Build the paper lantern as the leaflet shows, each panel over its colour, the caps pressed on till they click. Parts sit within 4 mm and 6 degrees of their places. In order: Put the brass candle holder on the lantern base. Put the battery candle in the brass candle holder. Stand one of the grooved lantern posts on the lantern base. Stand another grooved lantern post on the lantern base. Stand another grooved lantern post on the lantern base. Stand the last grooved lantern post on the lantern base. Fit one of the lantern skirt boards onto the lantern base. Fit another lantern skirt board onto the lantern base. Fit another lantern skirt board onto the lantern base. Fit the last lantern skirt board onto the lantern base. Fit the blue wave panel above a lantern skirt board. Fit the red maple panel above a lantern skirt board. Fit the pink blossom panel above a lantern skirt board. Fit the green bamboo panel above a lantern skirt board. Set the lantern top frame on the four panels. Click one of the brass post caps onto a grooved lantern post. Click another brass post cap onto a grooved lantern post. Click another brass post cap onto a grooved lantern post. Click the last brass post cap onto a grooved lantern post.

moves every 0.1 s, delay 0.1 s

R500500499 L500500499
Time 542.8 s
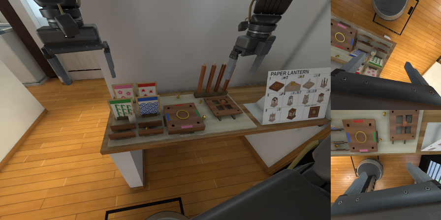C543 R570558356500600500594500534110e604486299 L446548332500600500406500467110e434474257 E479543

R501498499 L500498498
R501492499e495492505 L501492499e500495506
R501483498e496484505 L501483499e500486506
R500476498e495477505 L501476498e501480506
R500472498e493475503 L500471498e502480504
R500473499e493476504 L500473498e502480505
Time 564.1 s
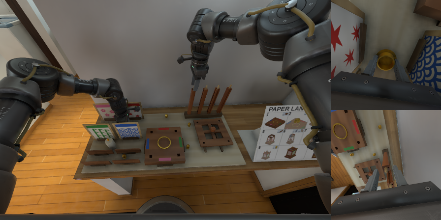C548 R538603380501600500497500600039e562521323 L441661359500600500503500400044e403554327 E500548

L499501500500500500490
hold
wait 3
L499490500
L499478500
L500470501
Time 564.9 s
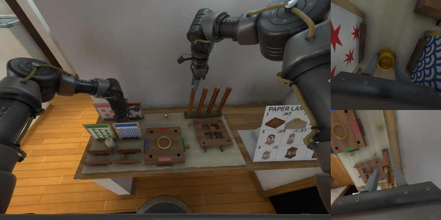C548 R538603380501600500497500600039e562521323 L441660359500600500503500400044e403554327 E500548

L499469499
L501469500
L504469501
L517473503
L532478504
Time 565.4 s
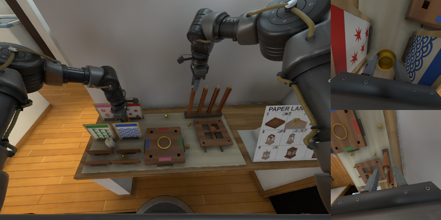C548 R538603380501600500497500600039e562521323 L442645359500600500503500400044e400543326 E500548

L549486504
L559494501
L563499492e554499510
L563501483
L558502472
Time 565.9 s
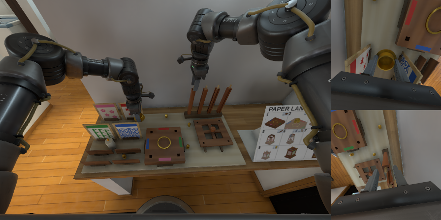C548 R538603380501600500497500600039e561521323 L466638359500600500503500400044e418540329 E500548

L553503464
L545505456
L540508451
L530513453
L522516459
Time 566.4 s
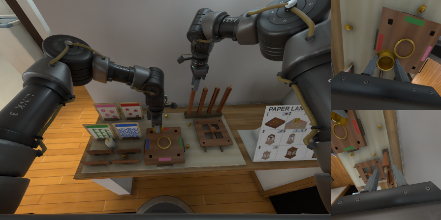C548 R538603380501600500497500600039e561521323 L491640340500600500503500400044e436542330 E500548

L512518473
L505519486
L500514496
L499508499
hold
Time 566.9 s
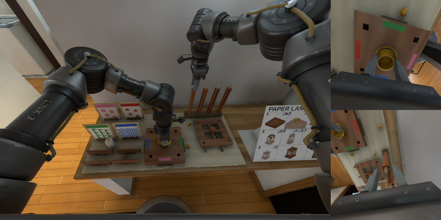C548 R538603380501600500497500600039e561521323 L497648328500600500503500400044e443549330 E500548

hold
L499500500
hold
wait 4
L499503500
L498507500
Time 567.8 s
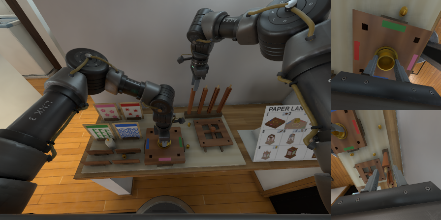C548 R538603380501600500497500600039e561521323 L497649328500600500503500400044e443550331 E500548

L498510500500501500500
L498509500
L499506499
hold
hold
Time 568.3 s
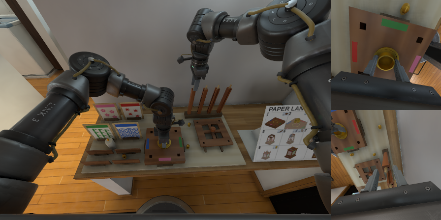C548 R538603380501600500497500600039e561521323 L497652328500600500502500400044e443552331 E500548

L499502500500500500516
hold
hold
hold
L499494500
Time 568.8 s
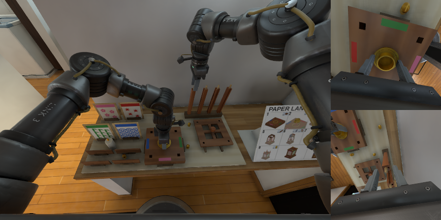C548 R538603380501600500497500600039e561521323 L497653328500600500502500400060e443552331 E500548

L499483500
L495471500500497500500
L486464499500493499500
L473463499500486498497e470471499
L457466500500478498500e456472497
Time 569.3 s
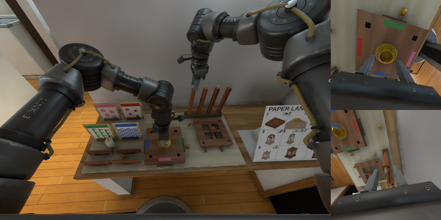C548 R538603380500600500497500600039e561521323 L496645328500600500505500400060e439545331 E500548

L445473500501472497500
L439479499501469497500
L437484499501467497500
L437488499501467497500
L437492499502467498500
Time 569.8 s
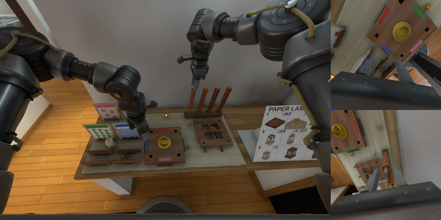C548 R538603380501600500497500600039e562521323 L470629328505600503551500414057e409536327 E500548

L436494500502467498500e444495474
L436498500503467498500e447498471
L436503500503467498500e448502468
L443512499502471499500
L456520500502478500500
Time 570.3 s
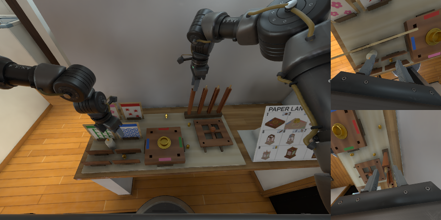C548 R538603380500600500497500600039e562521323 L439627328506599511590500455057e378536313 E500548

L471525500501486500500
L487524501501493500500
L495519501
L499512500
hold
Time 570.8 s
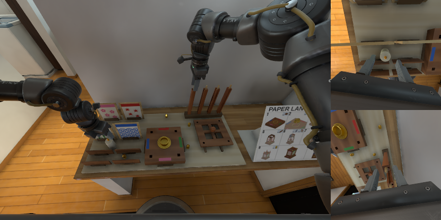C548 R538603380501600500497500600039e562521323 L426636328503599514597500477057e368544307 E500548

L500502500
hold
hold
hold
L499511500
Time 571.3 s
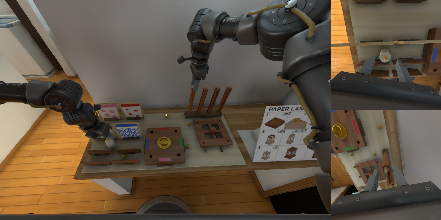C548 R538603380501600500497500600039e562521323 L426638329503599514597500477057e368545307 E500548

L499521500
L498528500
L499527501
L499525500e507513507
L499520500
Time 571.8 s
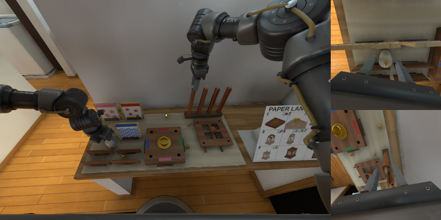C548 R538603380501600500497500600039e562521323 L426648329503599514597500477057e369552308 E500548

L499513500
L499508500
hold
hold
hold
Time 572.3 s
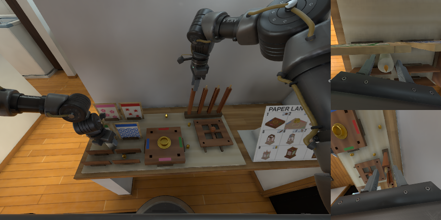C548 R538603380501600500497500600039e562521323 L426653329503599514597500477057e370555309 E500548

L499501500499500500460
L499501500499500500460
L499501500500500500460
L499501500500500500460
hold
hold
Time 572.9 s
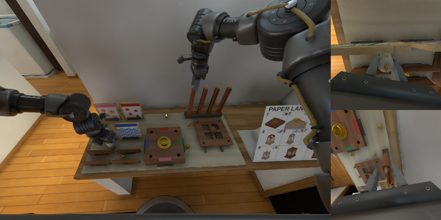C548 R538603380501600500497500600039e562521323 L426653328503599513597500477037e370555309 E500548

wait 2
L506490501
L515480501
L531473501
L545474501
L555476502e557477535
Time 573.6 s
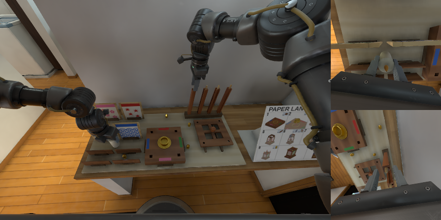C548 R538603380501600500497500600039e562521323 L432646328503599513597500477037e375551313 E500548

L559479501e563478533
L559482501e565481528
L559483501e567483523
L559485501
L561486501
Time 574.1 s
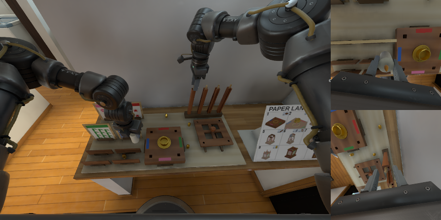C548 R538603380501600500497500600039e561521323 L464634328503599513597500477037e403541326 E500548

L561489501e567489509
L560492501e568482503
L552498501e560487500
L540504500e547498499
L524511500501500499500e531508500
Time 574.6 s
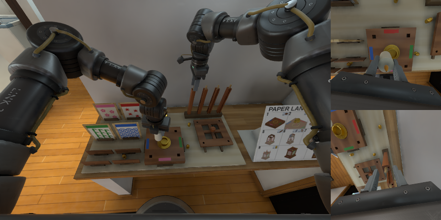C548 R538603380500600500497500600039e561521323 L490630328502599513597501477037e434535329 E500548

L510516501
L502513501
L499507500
hold
hold
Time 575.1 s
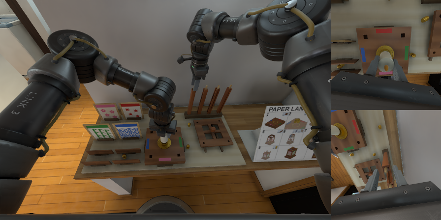C548 R538603380501600500497500600039e561521323 L497636328503599514597500477037e441539329 E500548

hold
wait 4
R500512500500499500500 L499505500
R500523501499499501500 L499510500
R500529501 L499514500
R499524501500500500500 L499514500
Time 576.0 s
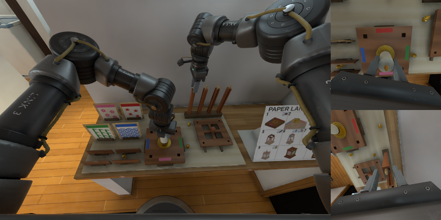C548 R538607380500600500496500600039e562524324 L497637329503599514597500477037e441541330 E500548

R499515500 L499513500
R498508500 L499511499
L499507499
hold
hold
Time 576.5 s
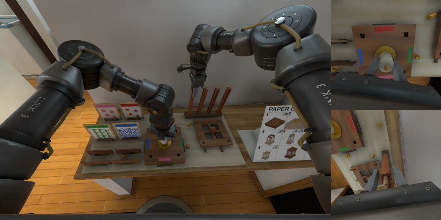C548 R538614380500600500496500600039e563528325 L497643328503599514597500477037e442545330 E500548

R499500500500500500460
R499500500
hold
hold
hold
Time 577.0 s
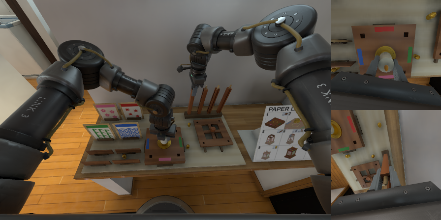C548 R538614380500600500496500600020e563528325 L497643328503599514597500477037e442545330 E500548

hold
hold
hold
L499503500499500500515
hold
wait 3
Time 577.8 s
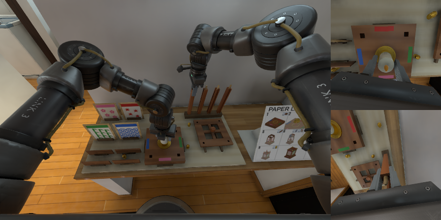C548 R538614380500600500496500600019e563528325 L497643328503599513597500477052e442545330 E500548

hold
L499494500
L499483500
R499495500 L499473500
R499484500 L499468500
R499474500 L492467502500495500500
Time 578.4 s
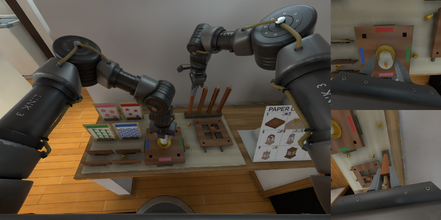C548 R538614380500600500496500600019e563528325 L497639328503599513597500477052e441541330 E500548

R498470500 L481467504499485500500e488473495
R492471497 L468471507498474500472e481468493
R480475492 L457476510497465500500e474469492
R465480485 L450481512497459500500e466479493
R452486478 L448486511497457499500e461488493
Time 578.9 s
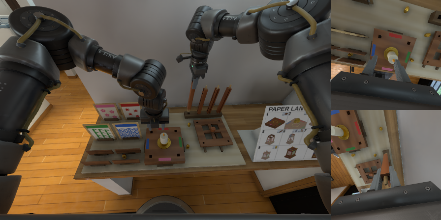C548 R535600379500600500496500600019e560520322 L486622331499599512600500508040e431527327 E500548

R444490470 L448488511497457499500e460491492
R443493465 L448489511497457498500e463486488
R445495460e487486492 L449489512497457498500e462488487
R450497456e488485491 L450491512498457498500e460494486
R454498452e492487492 L451493512498458497500e461501487
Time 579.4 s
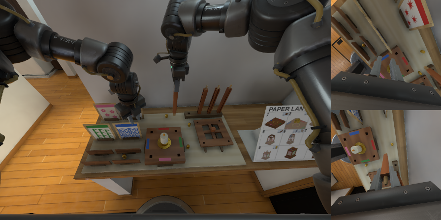C548 R510595364500600500496500600019e550514319 L462615337496600504567499574024e409521322 E500548

R457499449e494492495 L452496512498458497500
R462501446e495495497 L456501511499462497500
R467502443e496497497 L464508509500469498500
R472503441e496498498 L476514506500479499500
R477505438e495499498 L488518503
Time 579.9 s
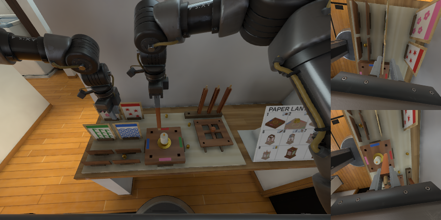C548 R490595339500600501496499600019e544510316 L440614343500600500507500600024e389524315 E500548

R482509441e494502500 L496516501500497500500
R487513448e494505501 L499510500
R491516462
R494519477
R497516491
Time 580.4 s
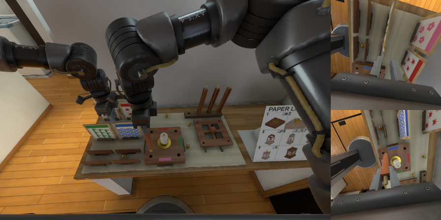C548 R481599312500600501496499600019e538511315 L437620344500600500497500600024e386528316 E500548

R499511498
hold
hold
hold
hold
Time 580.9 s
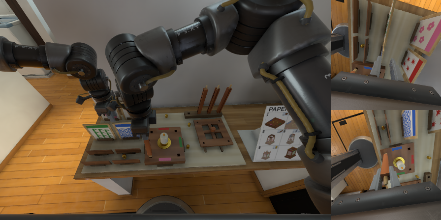C548 R480604310500600500496500600019e537514316 L437620344500600500497500600024e386528316 E500548

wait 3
R499501500
hold
hold
R499506501
R499511501500501500500
R499516500
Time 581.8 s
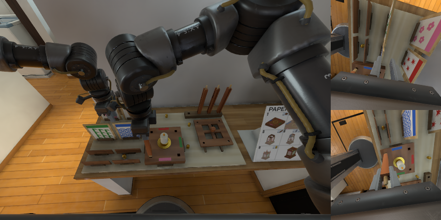C548 R481604310500600500496500600019e537515317 L437620344500600500497500600024e386528316 E500548

R499517500
R499517501
R498515501
R498510500
hold
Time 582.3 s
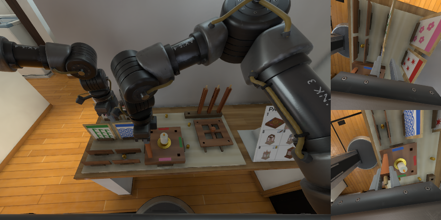C548 R481612310500600500497500600019e536520319 L437620344500600500497500600024e386528316 E500548

hold
hold
R499502501500500500515
hold
hold
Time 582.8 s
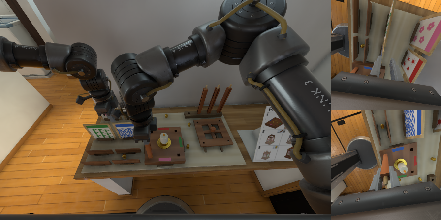C548 R480613310500600500497500600019e535521319 L437620344500600500497500600024e386528316 E500548

hold
R499498500
R499488500
R499476500
R499468500
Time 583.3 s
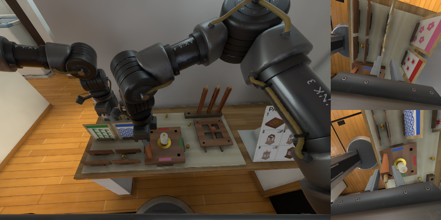C548 R481610310500600500497500600034e536520319 L437620344500600500497500600024e386528316 E500548

R499465501e511474491
R502465504e514473490
R507466509499500499506e519471489
R519471520e530475493
R531477532500500500500
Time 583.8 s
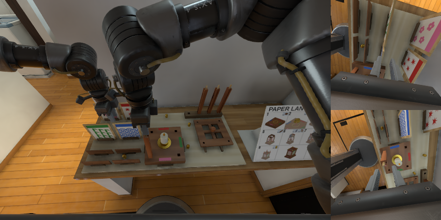C548 R483592312500600500497500600034e540507314 L437620344500600500497500600024e386528316 E500548

R541486542
R545492547
R547498548 L499501501
R546501548e539496499
R546504547e532494496
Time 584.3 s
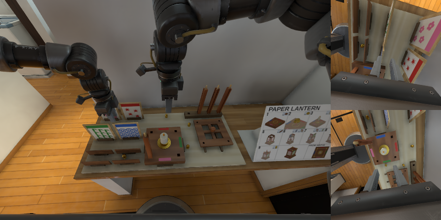C548 R504587333500600499497501600040e559503314 L437620344500600500497500600024e386528316 E500548

R545504547e528498497
R547506547e527505501
R547507548e524510504
R547509548e520514507
R545510547
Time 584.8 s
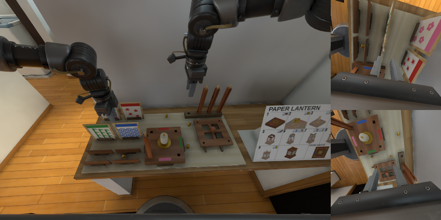C548 R526589354500600499497501600040e571504314 L437619344500600500497500600024e386527316 E500548

R545512547
R544513545
R539517540
R532520534
R519522522
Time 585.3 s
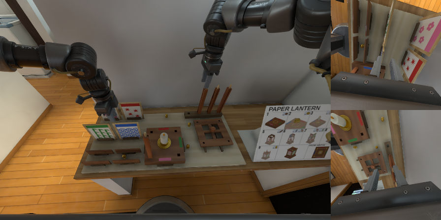C548 R551596377499600499497501600040e573512318 L437619344500600500497500600024e386528316 E500548

R507521510
R500515503
R498507500e506508503
hold
hold
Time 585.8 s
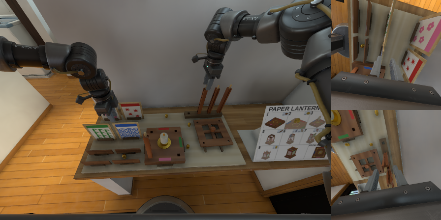C548 R554603381500600500497500600040e572520322 L437619344500600500497500600024e386528316 E500548

R499501500
hold
hold
hold
R499512500
R500523500
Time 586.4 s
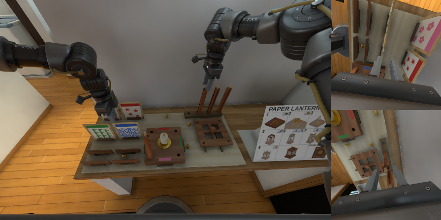C548 R554603381500600500497500600040e573520322 L437619344500600500497500600024e386528316 E500548

R500529500
R500524501
R499516500e507514504
R499508500e507511503
hold
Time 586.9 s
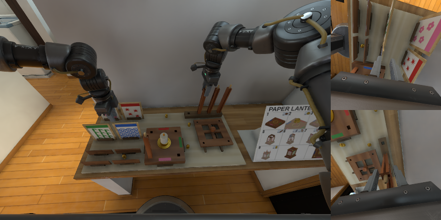C548 R555613381500600500497500600040e574527324 L437619344500600500497500600024e386528315 E500548

R499501500
R499501500
R499501500500499500460
hold
hold
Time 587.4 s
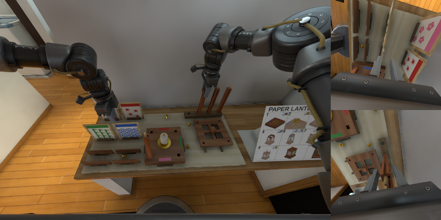C548 R555615381500600500497500600040e575529324 L437620344500600500497500600024e386528316 E500548

R499500500
hold
hold
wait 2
R499489500
R499478500
